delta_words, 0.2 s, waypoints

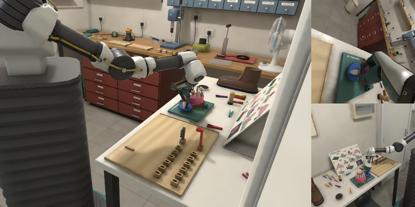R 174 460 973, 30 94 16, -47 0 88, 3, tips 15 35 124, 16 61 125, 7 45 63, -10 42 56, -22 41 51. Base. Camera 535, 2 45 90, 100 -5 0

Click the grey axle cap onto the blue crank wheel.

R right 1 up 2 tipnear 1 close 3t501512496i502488496m500499501r500499502l501499501 B500500500
